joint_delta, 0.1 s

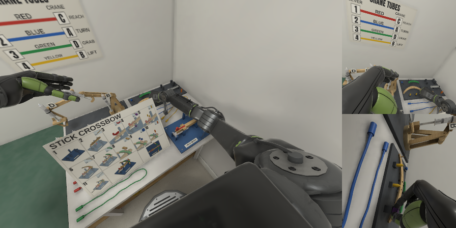R joints 53 19 -48 47 51 -28 -65, 734 -196 44, 63 -32 -70, 44 90 -1, 2, tips 15 33 124, 17 55 126, 7 44 70, -10 40 62, -21 40 56. L joints 55 41 -19 124 60 -87 86, 488 132 408, 19 -76 -62, -97 -25 1, 96, tips 15 12 123, 21 -106 124, 4 -106 125, -13 -107 122, -28 -104 102. Torso joints 458. Base. Head -24 49. Camera 96 -31 624, 60 -27 -75, -41 -91 0

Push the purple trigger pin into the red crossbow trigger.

R500500500500500500500498t501511496i501487495m500500497r500500497l500500499 Lr500500500 B500500500
